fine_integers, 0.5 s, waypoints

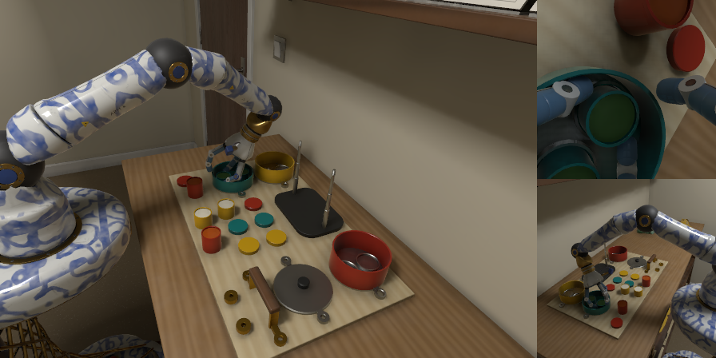R 508 177 52, -52 18 -83, -10 96 28, 57, tips 0 -37 146, 29 17 145, -33 19 146. Base. Camera 242 -639 589, 39 74 -54, 90 -44 5
50795,17720,5193,2389,-25773,-3271,5707,0,-3739,14630,2941,1743,14539,-3268,1943,14640,0,0,0

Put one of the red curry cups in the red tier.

49014,17538,8589,-220,-26786,-2328,5840,0,-3722,14626,3147,1846,14607,-3250,1883,14639,23,12,4
